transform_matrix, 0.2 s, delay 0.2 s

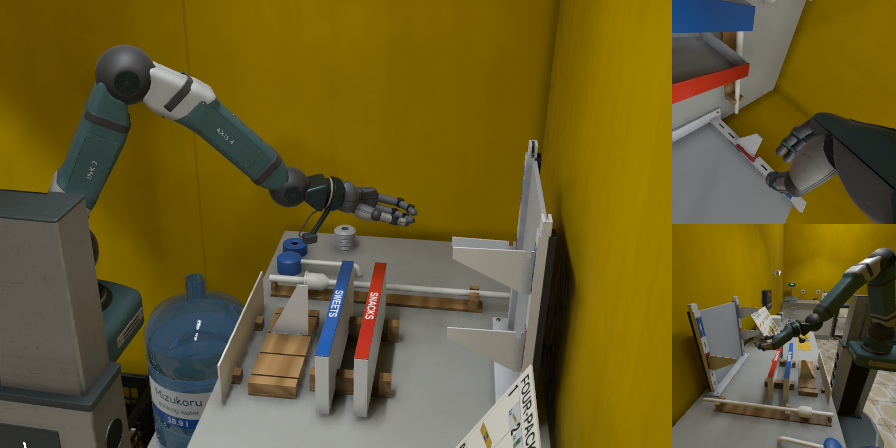R 311 -578 263, -19 -96 -21, 97 -16 -18, 26, tips 15 26 124, 21 67 125, 4 67 125. Base. Camera -1116 -729 965, 88 18 -45, 20 -98 0
matrix: -0.143 0.971 -0.194 0.311 0.237 -0.156 -0.959 -0.578 -0.961 -0.183 -0.208 0.263; gripper: 0.026; thumb: 0.015 0.026 0.124; index: 0.021 0.067 0.125; middle: 0.004 0.067 0.125
base: 0.000 0.000 0.000

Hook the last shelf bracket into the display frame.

matrix: -0.251 0.920 -0.300 0.258 0.644 -0.073 -0.761 -0.480 -0.722 -0.384 -0.575 0.237; index: 0.021 0.066 0.125; middle: 0.004 0.066 0.125
